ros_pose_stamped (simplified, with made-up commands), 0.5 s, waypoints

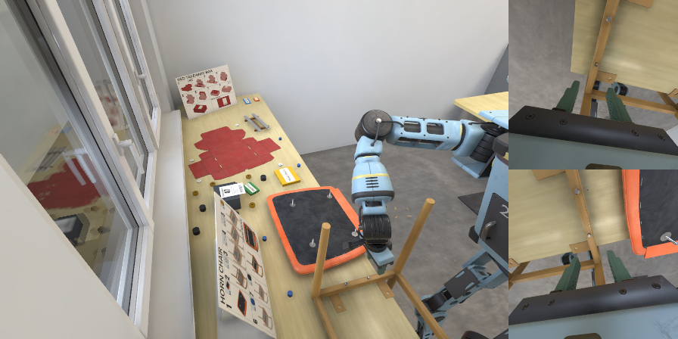R 395 -157 113, -23 0 -97, 0 -100 0, 50. L 391 175 111, -23 0 -97, 1 -100 -1, 50. Base. Camera 858 261 945, -15 -77 -62, -97 23 -6
right_pose: {position: {x: 0.3947, y: -0.1568, z: 0.1132}, orientation: {x: 0.994, y: -0.001, z: -0.114, w: 0.000}}
right_gripper: {position: 0.0502}
left_pose: {position: {x: 0.3913, y: 0.1755, z: 0.1110}, orientation: {x: -0.993, y: -0.003, z: 0.115, w: 0.002}}
left_gripper: {position: 0.0496}
base: {forward: 0.0000, left: 0.0000, turn_left: 0.000}

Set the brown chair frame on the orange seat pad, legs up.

right_pose: {position: {x: 0.3947, y: -0.1568, z: 0.0992}, orientation: {x: 0.994, y: -0.002, z: -0.112, w: 0.000}}
left_pose: {position: {x: 0.3933, y: 0.1750, z: 0.0970}, orientation: {x: -0.993, y: -0.003, z: 0.114, w: 0.002}}
base: {forward: 0.0000, left: 0.0001, turn_left: 0.000}
